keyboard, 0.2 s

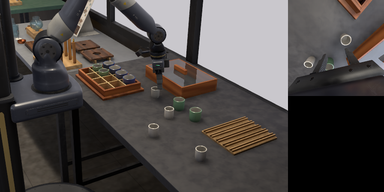R 87 699 1556, 11 99 0, 6 -1 100, 59. Base. Camera 790, 1 44 90, 100 -3 0

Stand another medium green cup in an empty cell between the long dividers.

> d37 s28 j3
